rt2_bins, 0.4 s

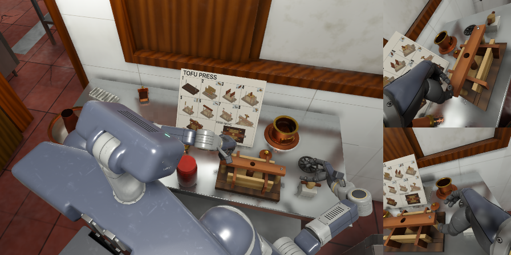R 580 -342 201, -4 77 -64, 100 5 0, 53, tips 14 12 124, 24 81 126, 6 81 125, -10 40 66, -22 39 59. L 494 -35 172, 0 0 -100, -95 32 -1, 10, tips 12 -28 125, 15 -61 126, 6 -44 74, -10 -40 66, -22 -39 60. Base. Camera -107 -258 1179, 51 34 -79, 53 -85 -2

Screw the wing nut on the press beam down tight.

0 128 128 128 128 128 128 112 128 128 128 128 128 128 128 128 128 128 128 128 128 128 128 133 135 135 128 128 134 239 134 123 128 128 128 128 128 128 128 128 128 128 128 128 128 128 128 128
